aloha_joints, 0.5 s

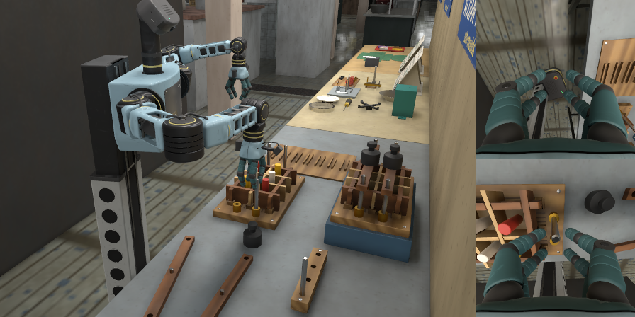R joints 95 53 -94 122 -87 91 -6, 393 -174 131, -1 -4 -100, -28 -96 4, 27, tips 19 -22 131, 19 22 131, -19 21 131, -19 -21 131. L joints 79 117 -65 119 -78 101 -16, 272 498 217, 0 0 -100, 94 -35 0, 28, tips 18 22 131, 19 -22 131, -19 -22 131, -19 21 131. Torso joints 683. Base. Camera 488 -1312 693, -11 91 -39, 99 12 0
[1.379, 2.047, -1.129, 2.084, -1.363, 1.761, -0.279, 0.25, 0.018, 0.022, 0.131, 0.019, -0.022, 0.131, -0.019, -0.022, 0.131, -0.019, 0.021, 0.131, 1.658, 0.929, -1.637, 2.125, -1.527, 1.588, -0.098, 0.24, 0.019, -0.022, 0.131, 0.019, 0.022, 0.131, -0.019, 0.021, 0.131, -0.019, -0.021, 0.131, 0.683, 0.000, 0.000, 0.000]

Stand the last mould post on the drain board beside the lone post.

[1.379, 2.047, -1.128, 2.085, -1.363, 1.761, -0.279, 0.25, 0.018, 0.023, 0.131, 0.019, -0.022, 0.131, -0.019, -0.022, 0.131, -0.019, 0.022, 0.131, 1.716, 0.960, -1.582, 2.098, -1.450, 1.663, -0.151, 0.24, 0.019, -0.022, 0.131, 0.019, 0.023, 0.131, -0.019, 0.022, 0.131, -0.019, -0.022, 0.131, 0.683, 0.000, 0.000, 0.000]
